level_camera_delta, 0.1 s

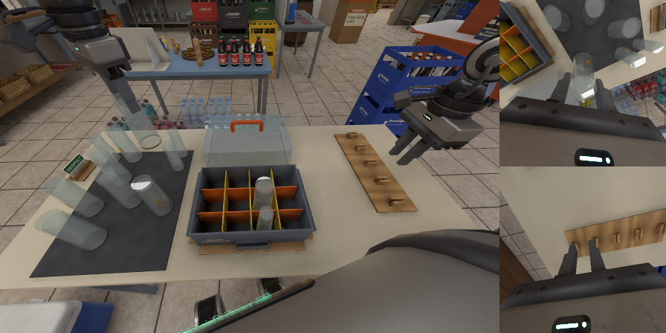R 359 289 274, 0 100 1, -4 -1 100, 22. L -272 194 346, -1 100 0, -79 -1 62, 44. Base. Head -19 50. Camera 461, 0 77 64, 100 0 0

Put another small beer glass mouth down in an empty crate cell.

R500500500 L553501489500500500491
